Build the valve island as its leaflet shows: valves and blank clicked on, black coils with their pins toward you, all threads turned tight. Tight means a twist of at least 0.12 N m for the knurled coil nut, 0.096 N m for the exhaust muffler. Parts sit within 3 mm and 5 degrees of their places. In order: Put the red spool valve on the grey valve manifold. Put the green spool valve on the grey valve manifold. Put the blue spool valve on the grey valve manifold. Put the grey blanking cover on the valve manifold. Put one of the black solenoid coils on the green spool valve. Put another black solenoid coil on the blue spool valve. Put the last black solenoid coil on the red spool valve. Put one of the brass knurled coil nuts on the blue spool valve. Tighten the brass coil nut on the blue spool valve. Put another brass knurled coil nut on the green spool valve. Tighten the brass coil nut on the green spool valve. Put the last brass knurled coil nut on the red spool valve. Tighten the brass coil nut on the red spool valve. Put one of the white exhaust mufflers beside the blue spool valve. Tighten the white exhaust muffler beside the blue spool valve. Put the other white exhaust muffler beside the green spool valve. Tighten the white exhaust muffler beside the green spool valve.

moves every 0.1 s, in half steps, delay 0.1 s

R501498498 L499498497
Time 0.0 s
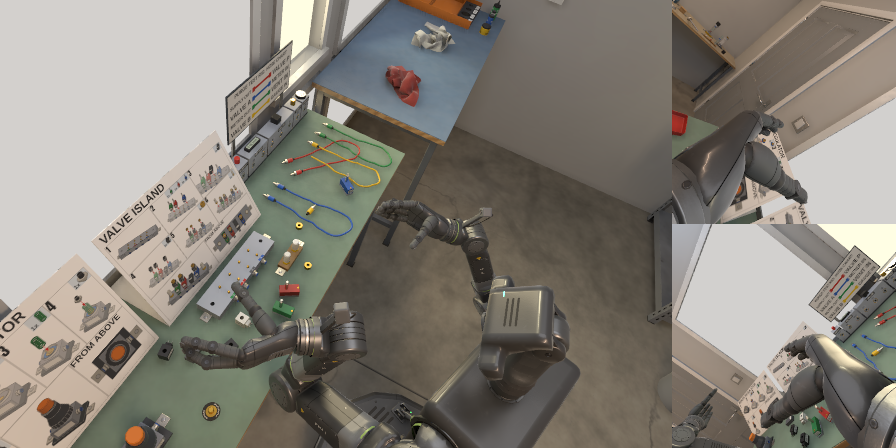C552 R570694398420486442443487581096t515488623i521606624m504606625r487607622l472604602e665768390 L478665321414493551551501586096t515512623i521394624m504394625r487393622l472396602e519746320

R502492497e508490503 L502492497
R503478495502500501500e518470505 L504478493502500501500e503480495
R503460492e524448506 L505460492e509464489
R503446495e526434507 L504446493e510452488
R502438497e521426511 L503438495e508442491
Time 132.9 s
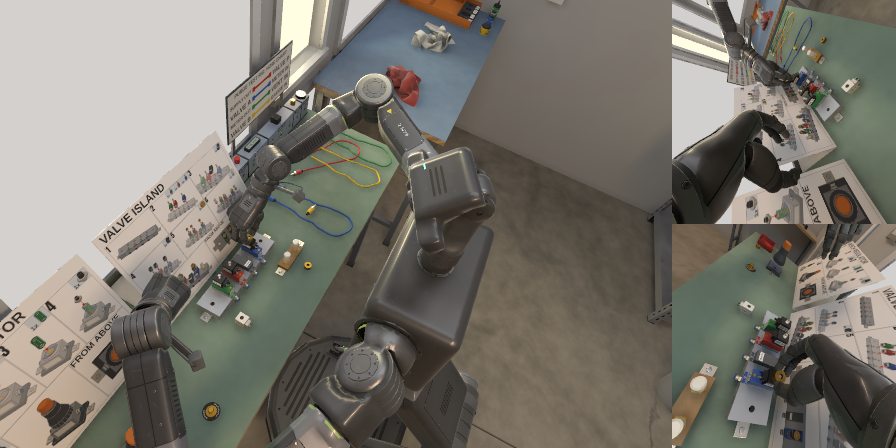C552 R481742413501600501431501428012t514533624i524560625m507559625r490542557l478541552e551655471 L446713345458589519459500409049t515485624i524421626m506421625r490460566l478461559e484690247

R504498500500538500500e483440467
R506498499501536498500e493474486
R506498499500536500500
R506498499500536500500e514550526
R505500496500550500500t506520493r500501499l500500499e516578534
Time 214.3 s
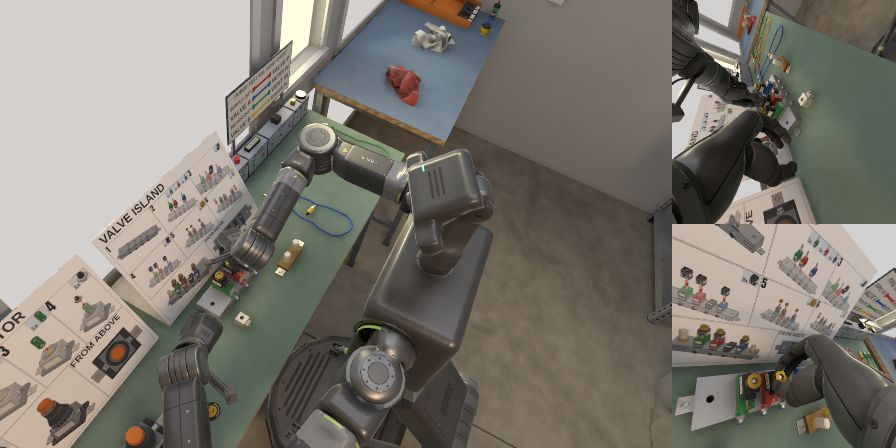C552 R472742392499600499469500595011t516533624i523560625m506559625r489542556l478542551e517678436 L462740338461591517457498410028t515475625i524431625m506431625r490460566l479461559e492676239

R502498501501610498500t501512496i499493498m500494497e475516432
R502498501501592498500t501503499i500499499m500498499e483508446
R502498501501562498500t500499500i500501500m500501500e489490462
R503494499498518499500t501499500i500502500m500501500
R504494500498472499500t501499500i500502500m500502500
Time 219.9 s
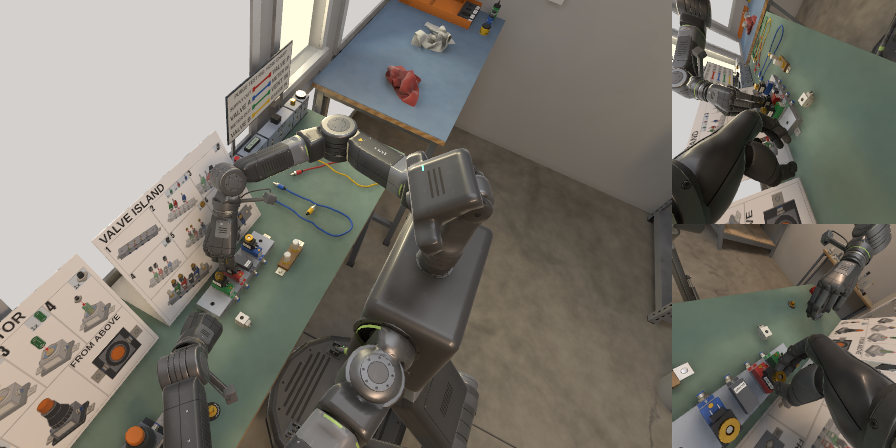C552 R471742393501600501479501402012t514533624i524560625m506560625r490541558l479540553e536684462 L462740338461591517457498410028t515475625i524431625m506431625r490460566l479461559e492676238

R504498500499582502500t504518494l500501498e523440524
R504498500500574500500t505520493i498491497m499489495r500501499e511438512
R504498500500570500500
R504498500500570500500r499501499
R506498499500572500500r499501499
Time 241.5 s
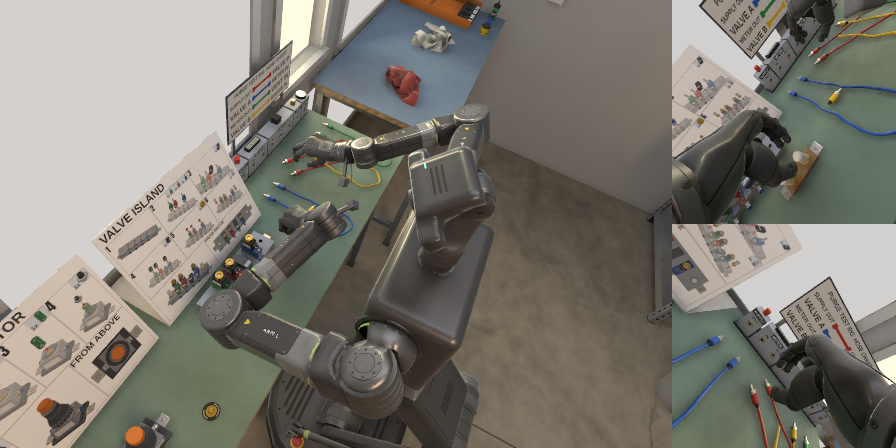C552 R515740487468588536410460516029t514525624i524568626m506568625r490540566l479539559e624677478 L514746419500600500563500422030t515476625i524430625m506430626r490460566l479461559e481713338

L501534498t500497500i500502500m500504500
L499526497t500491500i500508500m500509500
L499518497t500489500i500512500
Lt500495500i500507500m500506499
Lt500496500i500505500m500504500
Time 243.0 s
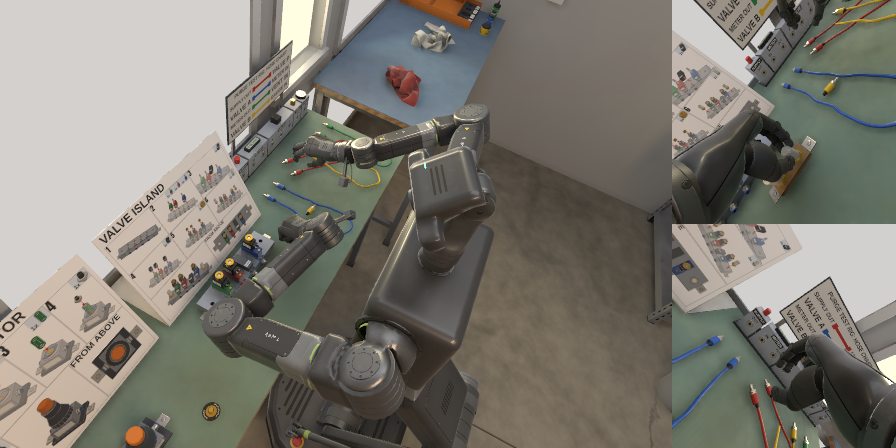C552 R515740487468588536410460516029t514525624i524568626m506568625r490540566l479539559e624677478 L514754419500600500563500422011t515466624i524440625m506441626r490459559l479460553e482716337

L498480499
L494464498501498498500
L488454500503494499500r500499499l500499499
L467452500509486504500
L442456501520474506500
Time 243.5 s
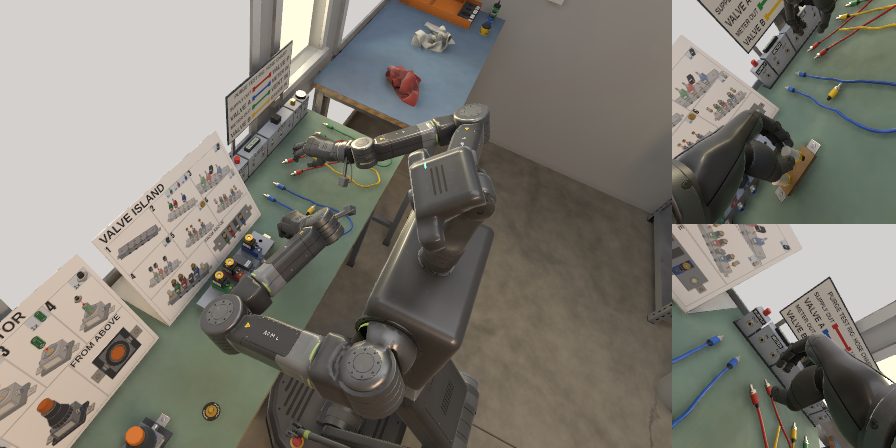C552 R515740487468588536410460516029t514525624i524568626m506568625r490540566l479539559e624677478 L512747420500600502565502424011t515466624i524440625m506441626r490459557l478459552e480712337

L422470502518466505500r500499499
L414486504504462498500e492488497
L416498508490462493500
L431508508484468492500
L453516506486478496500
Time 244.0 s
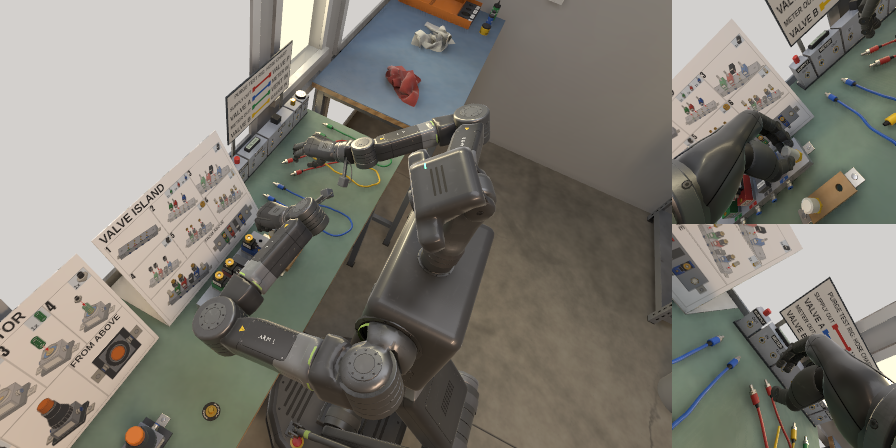C552 R515740487468588536410460516029t514525624i524568626m506568625r490540566l479539559e624677478 L493742421498600505584504447011t515466624i524440625m506441626r490458556l478458551e478710337

L477524502
L494522498
L499512497500500500500
hold
hold
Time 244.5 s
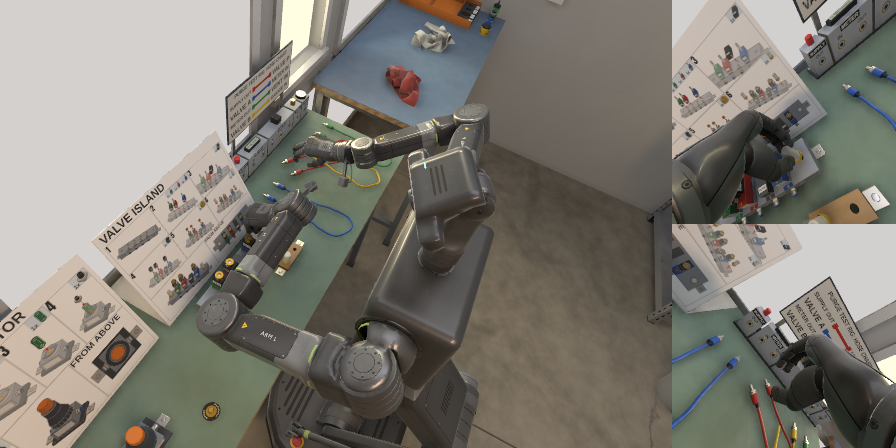C552 R515740487468588536410461516029t514525624i524568626m506568625r490540566l479539559e624677478 L489747422500600500588500452011t515466624i524440625m506441626r490458556l478458551e479711338

hold
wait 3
L499504497501502503500
L499512497502502504500
L500516496
L500514496502500501500
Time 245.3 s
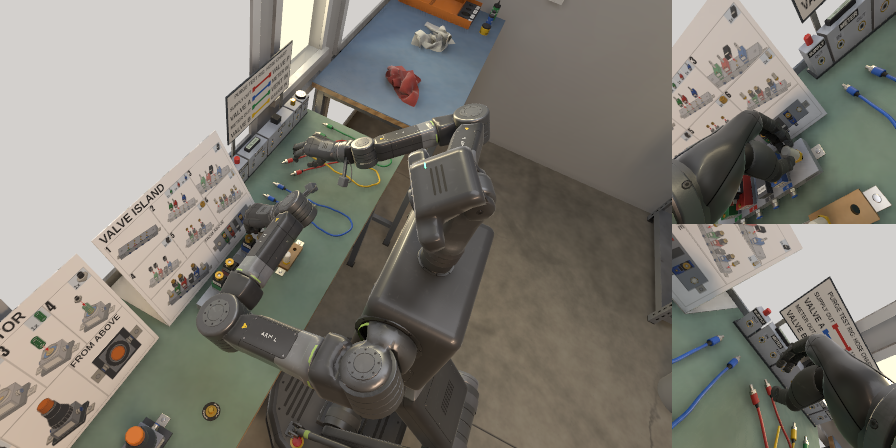C552 R515740487468588536410460516029t514525624i524568626m506568625r490540566l479539559e624677478 L489748422498600501587502451011t515466624i524440625m506441626r490458556l478458551e479712337

hold
hold
Lt502483495i498510497m499509496r500499499
Lt502481493i497511496m499510495
Lt503479493i497512496m499511495
hold
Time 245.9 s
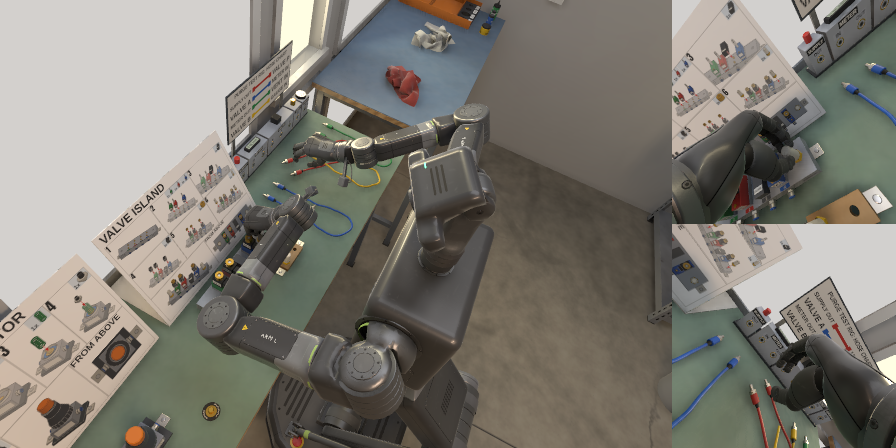C552 R515740487468588536410460516029t514525624i524568626m506568625r490540566l479539559e624677478 L489750422498600501587503451010t516466624i524440625m506441625r490457556l478458551e479713336

hold
L499500497500522500500
L499500497500548500500e473484464
L499500497500576500500
L498500499500596500500
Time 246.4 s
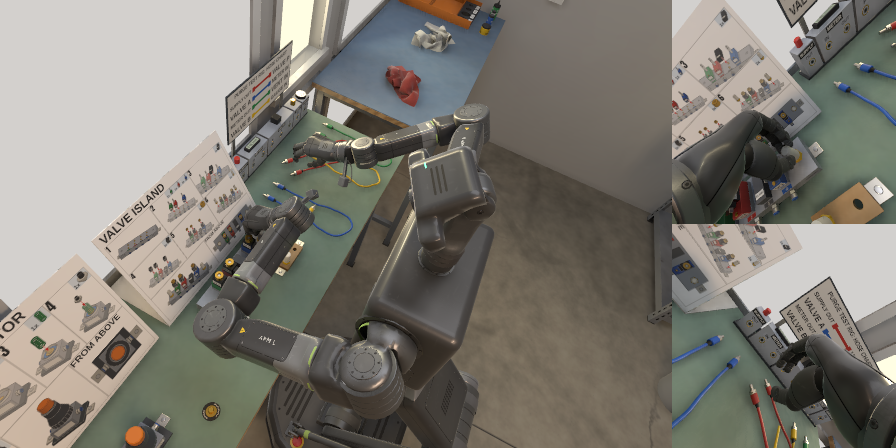C552 R515740487468588536410460516029t514525624i524568626m506568625r490540566l479539559e624677478 L489750422498600502570503429010t517465624i524439626m505442625r490457556l478458551e475710330

L498500499500608500500t500480492i498513495
L501500498501608498500e468458453
L500500500501600498500
L502500501501590498500e483458494
L503500499503580499500
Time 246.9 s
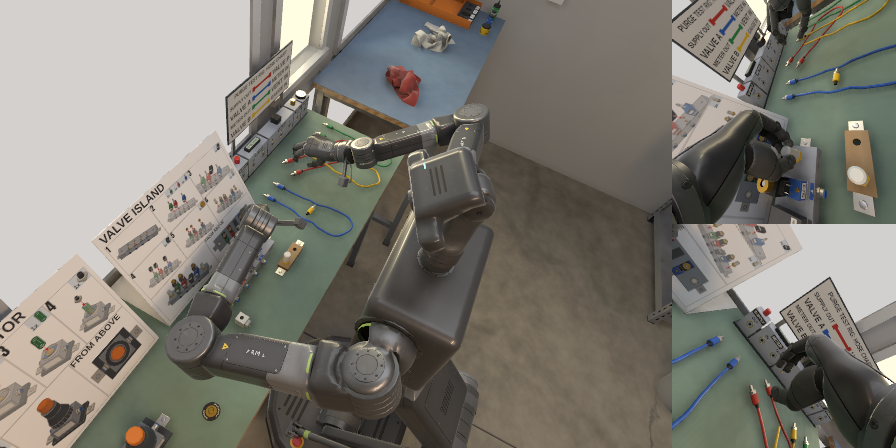C552 R514740487468588536410461516029t514525624i524568626m506568625r490540566l479539559e624677478 L488750422500600502491502400009t517466624i524440625m505442625r490457556l478458551e468700321

L503500499503570499500
L503498499501554498500
L503494499501530498500
L503492499t499480492m500508496
hold
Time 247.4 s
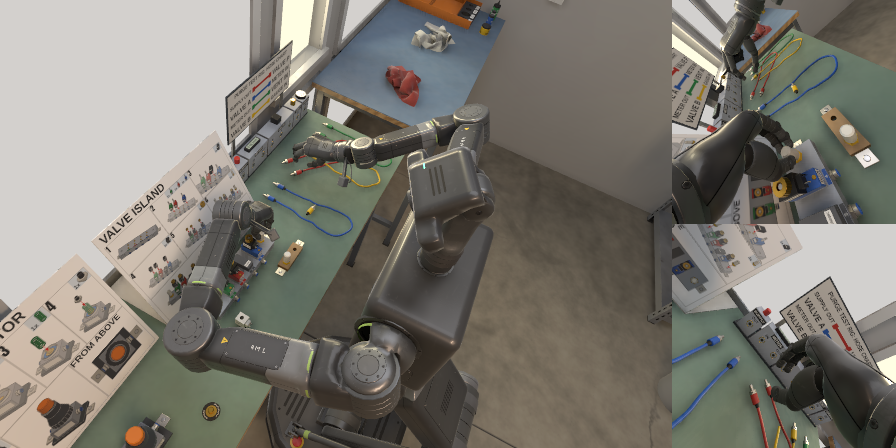C552 R514740487468588536410461516029t514525624i524568626m506568625r490540566l479539559e624677478 L488750422501600502455503411009t517466624i524441625m505442625r490457556l478458551e468699323

L503492499
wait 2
Lt499488496i499506498m500505498
Lt500499500i500501500m500501500
Lt500501500i500499500m500499500
Lt500501500i500498500m500498500
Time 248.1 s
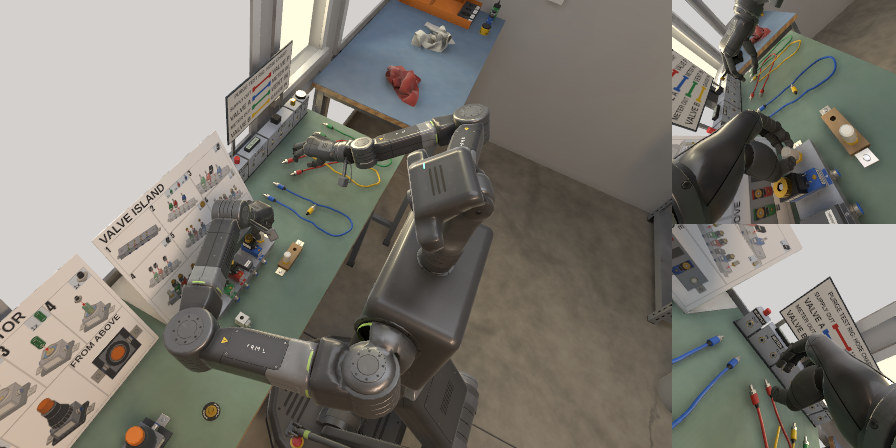C552 R514740487468588536410461516029t514525624i524568626m506568625r490540566l479539559e624677478 L488749422501600503455503411013t516469625i525440625m505441626r490457556l478458551e468699323

Lt500501500i500497500m500497500
Lt500501499i500497500m500497500
Lt500502499i500497500m500497500
hold
hold
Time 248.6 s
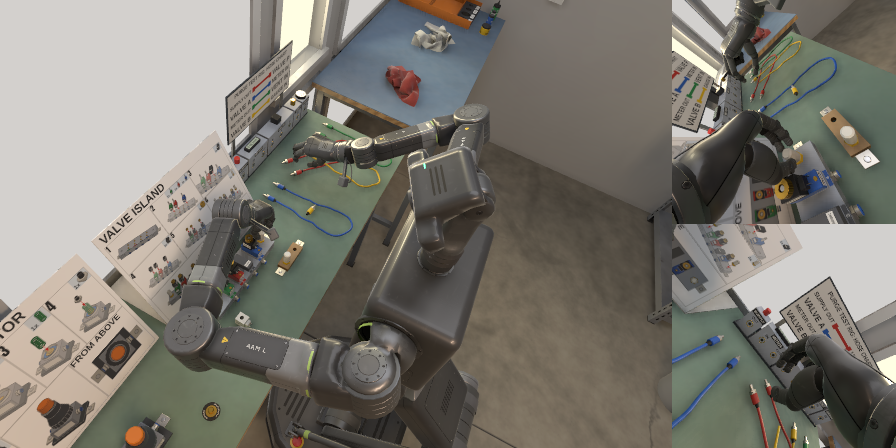C552 R515740487468588536410461516029t514525624i524568626m506568625r490540566l479539559e624677478 L489749422501600503455503411019t516471624i524436625m505437626r490457556l478458551e468699323

hold
L499498497497494501500e498488503
L501500498492482505500
L503500499482462505500e501484517
L503500502470438507500t501502501e508488536
L501500503462418507500t501501501
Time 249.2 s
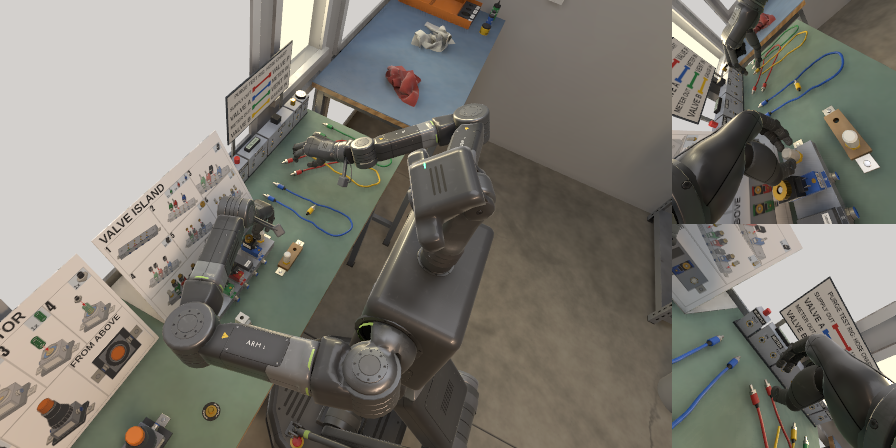C552 R514740487468588536410461516029t514525624i524568626m506568625r490540566l479539559e624677478 L489749422499600494472494404020t516471624i524436625m505437626r490457556l478458551e468696327

L498500506458408502500t500500501m500498500r500501502l500500502
L497502505462402497500t499499500m501498500r500502506l500500503
L494500501476400494500i499499500r500502506l501502505
L495498497489400498500r500501503l500501503e513494525
L495498492498400499500r500500502
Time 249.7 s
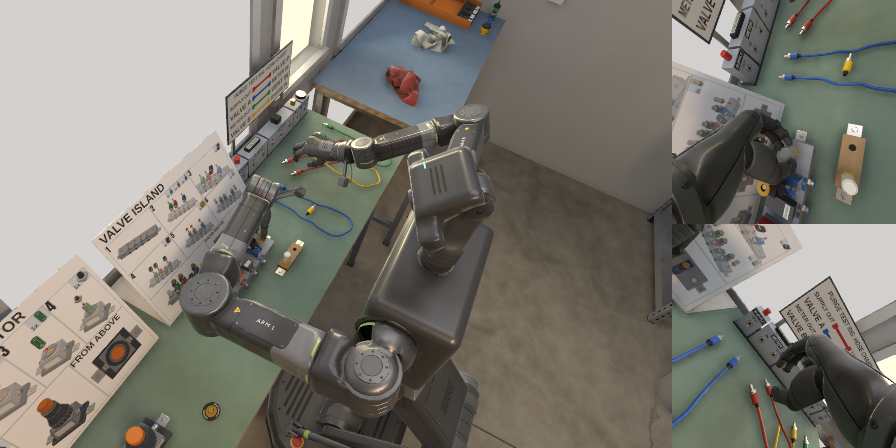C552 R515740488468588536410460516029t514525624i524568626m506568625r490540566l479539559e624677478 L489750422520594472554466423021t516471624i524435625m506435626r490459561l478460556e473693339

L497498493500406500500r500500502l500500502
L499498494500422500500r500500503
L499498497499446502500t499496500i500504500m500504500r500501504l501501503
L501498498500478500500t499495500i500505500m500506500
L501498498500506500500i500505500e499492502
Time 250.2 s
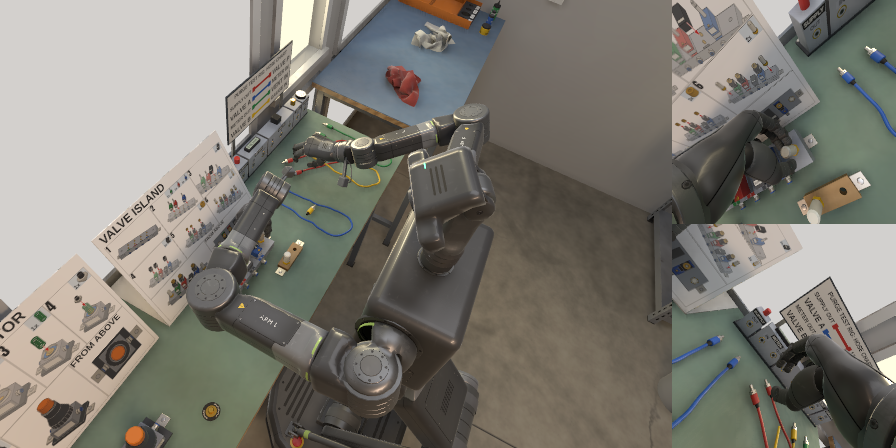C552 R515740487468588536410461516029t514525624i524568626m506568625r490540566l479539559e624677478 L488750422531594487587466464018t515469624i524436625m506436626r490460565l478460559e475694342

L501498498500530500500t500499500i500501500m500502499e495488497
L503498499500552500500t501491497i499504498m500505497r500500499l500500499
L506498502500578500500t501483494i499508497m500509496r500500497l500500497
L506498502500598500500t501485495m500508497l501500497
L509498501501608498500r500500497
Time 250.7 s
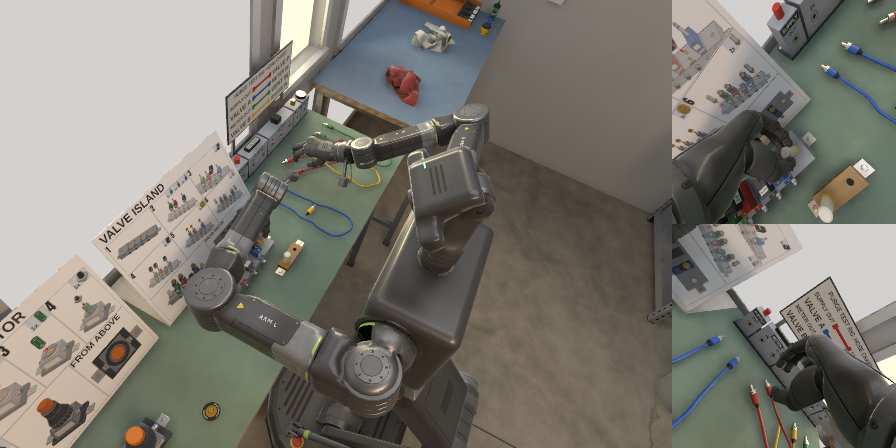C552 R514740487468588536410461516029t514525624i524568626m506568625r490540566l479539559e624677478 L488750422520594473558466426014t516467624i524439625m506437626r490460564l479461557e473692340

L509498501501610498500t501484495i498508498m500510496r500500497l501499498e496494495
L510498499501612498500t501482493i498509497m499511495l500500498e501494503
L511498498501612498500t501480493r500500497l500500498
L509498497501612498500r500500497l500500498
L508498495500612500500l500499498
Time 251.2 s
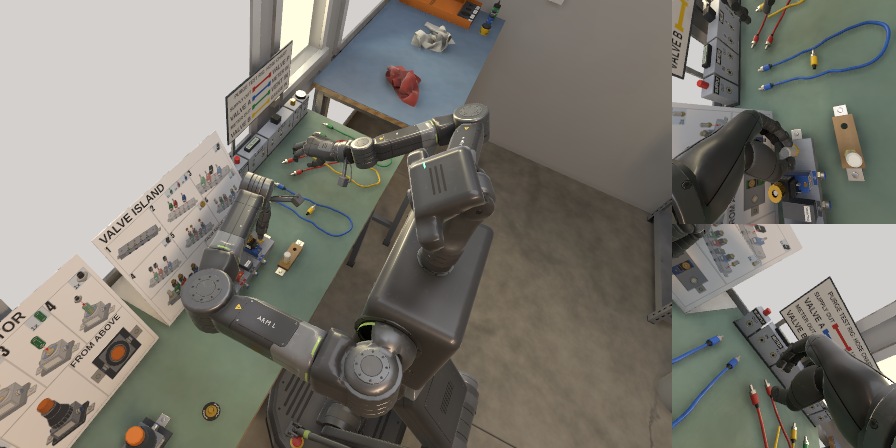C552 R514740487468588536410461516029t514525624i524568626m506568625r490540566l479539559e624677478 L489750422490594468473466410013t515467624i523440625m505438625r491460560l479460554e473692340

L509496494500612500500r499499498l500499498
L509496494500612500500t501484494i499506498m501509496r499499498l500499498
L507498493498612499500t501485495
L505498492498612499500t501482494r500499499l500499499e523490539
L505496492500612500500t502479493i499507498m500510496e521486537
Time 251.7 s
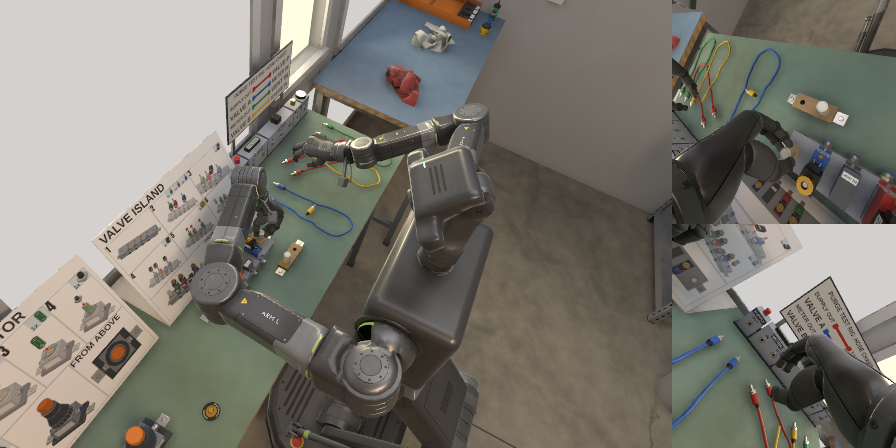C552 R514740487468588536409461516029t514525624i524568626m506568625r490540566l479539559e624677478 L489750422469594487414466463013t515468624i524440625m506438625r490459557l478459551e478693347

L504496491500612500500t502479492r500498499e520486535
L504496491499612502500
L501496491499612502500t501479492
L501496491499612502500
L499496490499606502500t500486495i499505498m500506497e513482520
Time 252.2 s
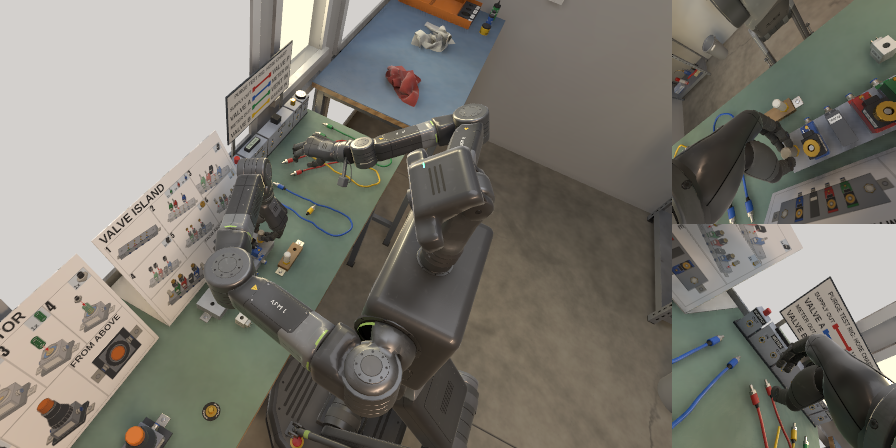C552 R514740487468588536409461516029t514525624i524568626m506568625r490540566l479539559e624677478 L489750422472594518420466549013t516467624i524440625m506438625r490457556l478458551e482690353

L500496493499590502500t500497499i500501499m500502499
L502496494499562502500t500501500i500499500m500499500
L502496497499518502500t499501500i500499500m500498500
L502498497499472502500t498501499i500498500m500496500
L503498499499428502500t499501499i500498500m500497500
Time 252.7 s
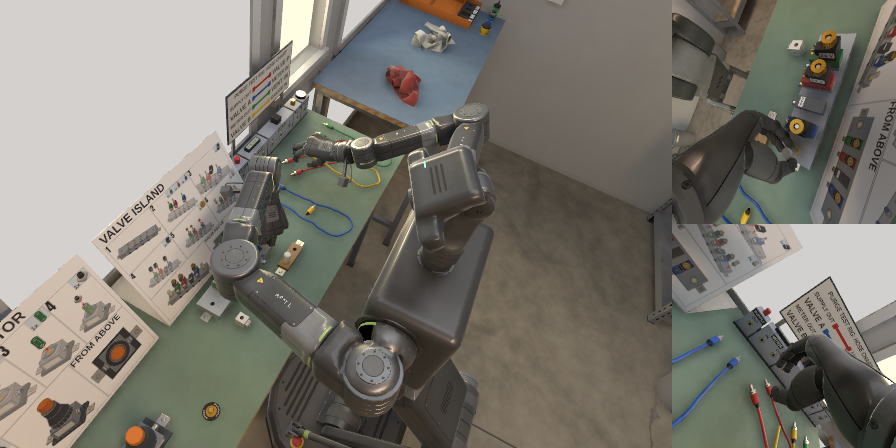C552 R515740487468588536410461516029t514525624i524568626m506568625r490540566l479539559e624677478 L489750422482594528450467580018t516471624i524438625m506437625r490457556l478458551e483688355

L502498501501400503500e494510491
L502498501502388501500
L502498501500386500500
L502498504500386500500e485510476
L501498506500386500500
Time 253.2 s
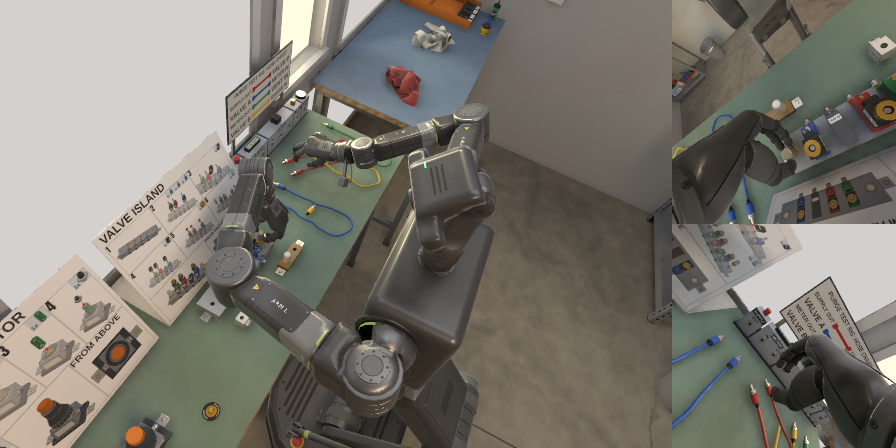C552 R514740487468588536410461516029t514525624i524568626m506568625r490540566l479539559e624677478 L489750422466594502406466508021t516472624i524437625m506435625r490457556l478458551e480692351

L500496504502386501500
L499498502503386499500e477504466
L497498501500386500500
L494498501500386500500
L496498502500386500500i500499500r500502503l500500502
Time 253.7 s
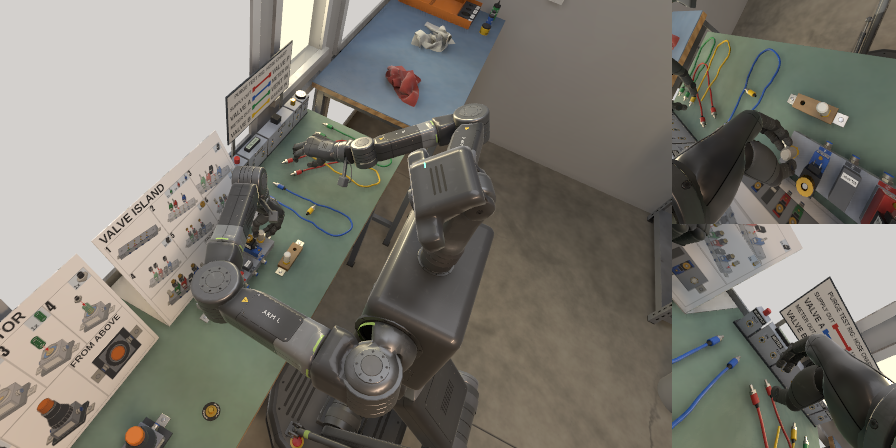C552 R514740487468588536410461516029t514525624i524568626m506568625r490540566l479539559e624677478 L489750422476594475435465433021t516472624i524437625m506435625r490457556l478458551e475692343

L494498501503386499500r500502506l500501504
L496498500502386501500t499500500i499498500r500502506l501503504e489490483
L495498497500386500500t499500501r500500502l501502505
L495498497500384500500r500500502l500500503
L495498497500384500500r500500502l500500503
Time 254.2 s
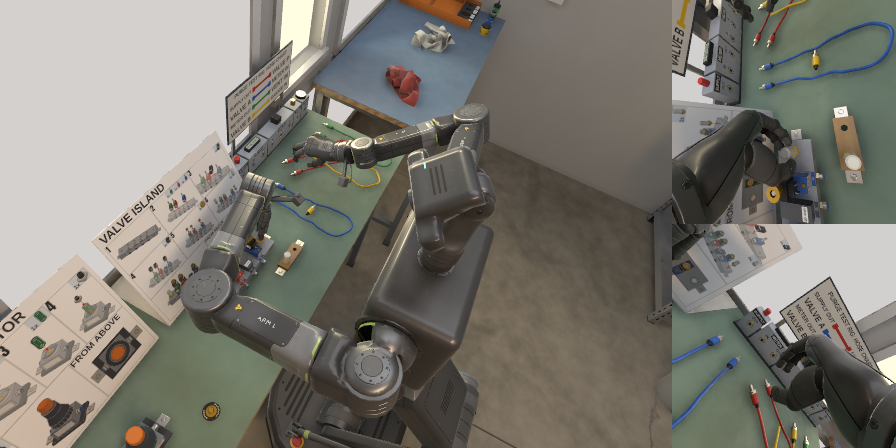C552 R515740487468588536410461516029t514525624i524568626m506568625r490540566l479539559e624677478 L489750422511594468529466411022t515472624i523435625m506435625r490460562l479460557e472691339

L496498495500386500500e507500514
L496496495500392500500r500500502
L496496495502410501500r500500502
L499498494500434500500l500500501
L500498496500464500500
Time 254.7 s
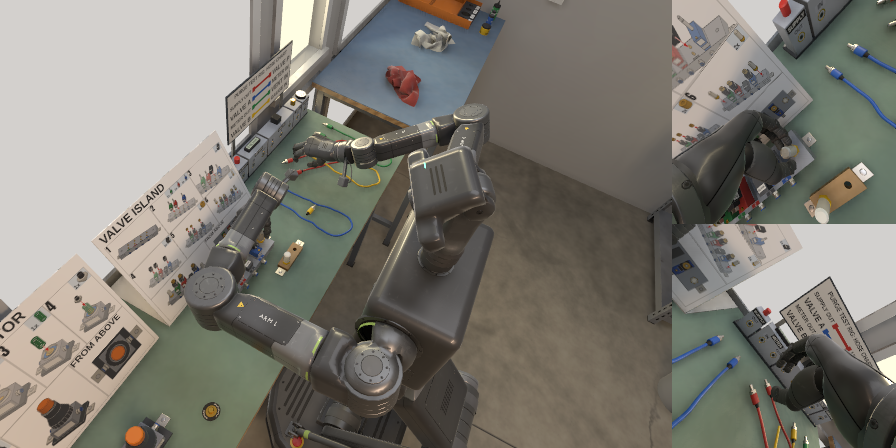C552 R515740487468588536410461516029t514525624i524568626m506568625r490540566l479539559e624677478 L488750422531594487586466461022t515472625i523435625m506435625r490460565l478461559e474693342

hold
hold
L501500498500508500500t500498499i500499500m500501500
L502500501498516499500t500494499i500503500m500505500
L502500501498530499500t500495500
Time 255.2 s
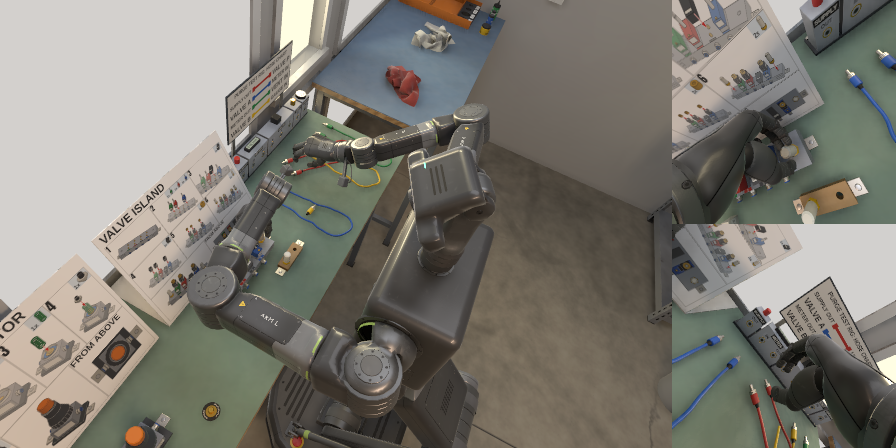C552 R515740487468588536410461516029t514525624i524568626m506568625r490540566l479539559e624677478 L489750422531594487587466464021t515471624i523434625m506436625r490460566l478461560e474693342

L502498501500546500500m500499500e495488497
L504498500502572501500t500502500i500503500
L506498502500596500500t500496499i500501500m500503499
L506498502500608500500t501489497i500504499m500508498r500500498l501500498
L507498500500612500500t502480493i499507497m500511496r500500497
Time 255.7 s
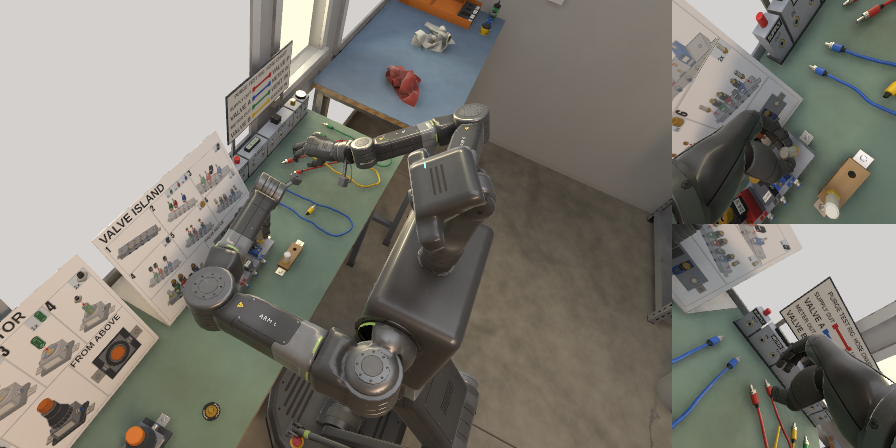C552 R515740487468588536410461516029t514525624i524568626m506568625r490540566l479539559e624677478 L489750423519594471553465423016t515468624i523438625m506436625r490460566l478461559e473691340

L508498498503612499500t502479492i499508497m500512495l501500497e498498499
L508498498501612498500m500513495r500500497
L508498498501612498500t500486495i499503499m500510496r500500497l501500498
L509498497500612500500l501500498
L508498495500612500500t500483494r500500497l500500498
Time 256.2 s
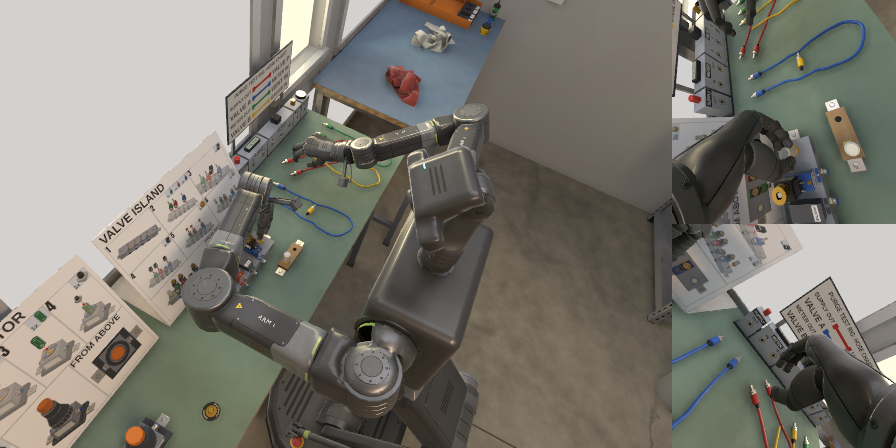C552 R514740487468588536410461516029t514525624i524568626m506568625r490540566l479539559e624677478 L489750422488594468467466412013t516467624i523440624m506437625r490460561l479461556e474692341

L508496495500612500500t500481494i499504499m499511496l500500498
L507496493498612499500t500479492i499505498m499512495r500499497l500500498e520496535
L507498493500612500500l500499498e521492537
L504498493500612500500e522490536
L504496493500612500500i500505499r499499499l500499499e524490537
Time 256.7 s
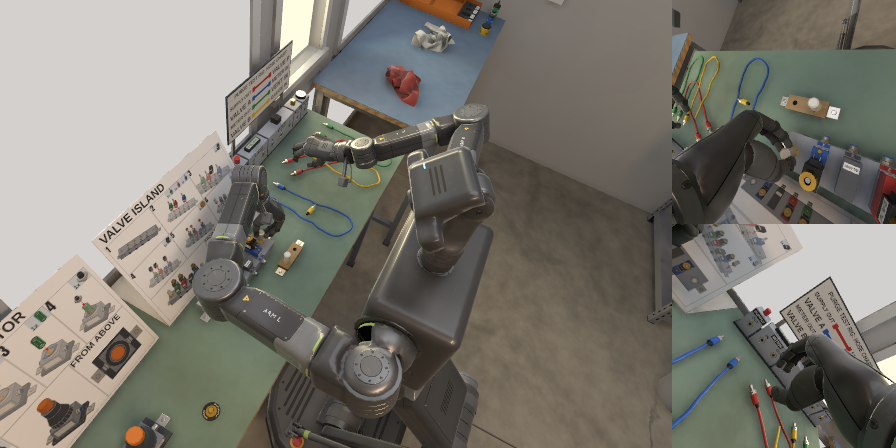C552 R514740487468588536410461516029t514525624i524568626m506568625r490540566l479539559e624677478 L489750422467594492409466476013t517467624i523440624m505438625r490459558l479460552e478692348

L503496492499612502500e523490539
L503496492499612502500t497479492r500499499l500499499e520486535
L502498494499612502500
L502498494499610502500t497484495i499504499m500508497r500499499
L502498494499594502500t499495499i500501500m500503499r499500500
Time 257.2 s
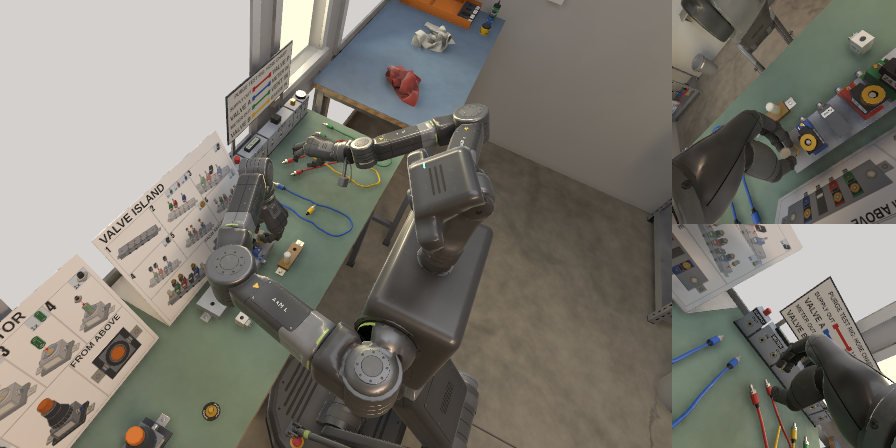C552 R514740487468588536410461516029t514525624i524568626m506568625r490540566l479539559e624677478 L489750422475594523428466561012t518467624i524440624m505439625r490458556l478459551e482689354

L502498497499570502500t500501500i500499500m500499500l500501501
L504498498499526502500t500501500i500499500m500498500r500501501
L504498498499482502500t499501500i500498500m500496501
L506498499499436502500t499501499m500497500e500504500
L504498500499406502500
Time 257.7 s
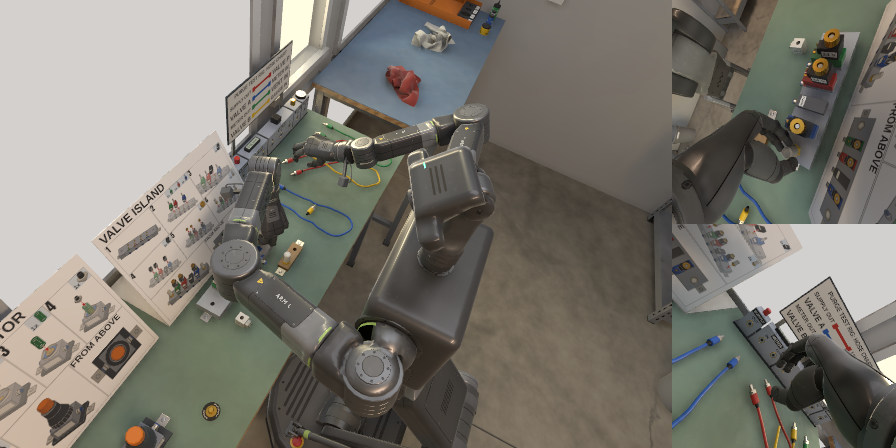C552 R515740488468588536410461516029t514525624i524568626m506568625r490540566l479539559e624677478 L489750422479594527441466574019t519471625i524437625m505436626r490459557l478460552e482689355

L502496501500390500500t499499499
L502496501500386500500i500501500e486512477
L502498501500384500500
L501498503500386500500t500498500
L500498504502386501500e479506470
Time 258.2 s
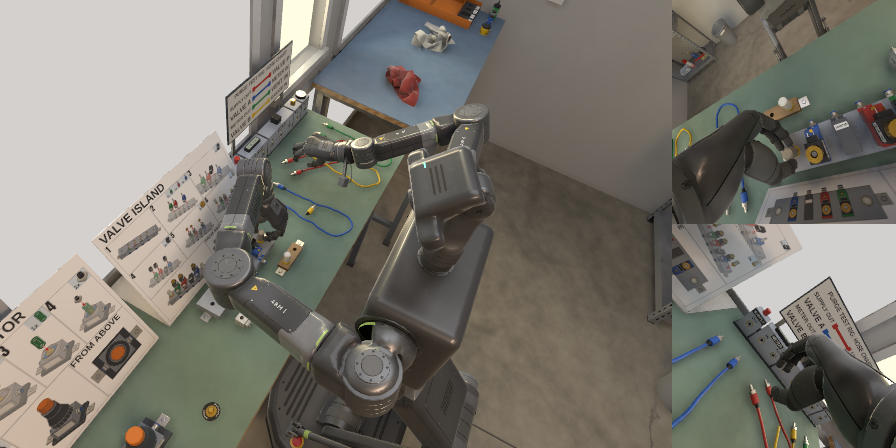C552 R514740487468588536410460516029t514525624i524568626m506568625r490540566l479539559e624677478 L489750422466594500406466503020t517472624i524438625m505435625r490459557l478460552e479692349

L500498504502386501500t501497500
L498498503502386501500
L496498502500386500500e482494469
L496498502500384500500t501497499
L496498500500384500500
